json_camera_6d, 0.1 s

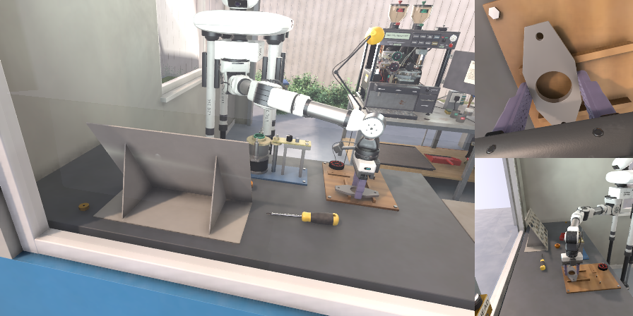R 393 105 959, -4 90 43, 21 -41 89, 55. Base. Camera 517, 4 -90 -43
{"arm": {"position": [0.393, 0.105, 0.959], "rotation": [-0.976, -0.126, 0.176, 0.213, -0.412, 0.886], "gripper": 0.055}, "base": [0.000, 0.000, 0.000]}

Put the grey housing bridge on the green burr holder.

{"arm": {"position": [0.393, 0.096, 0.954], "rotation": [-0.976, -0.126, 0.175, 0.212, -0.412, 0.886], "gripper": 0.038}, "base": [0.000, 0.000, 0.000]}
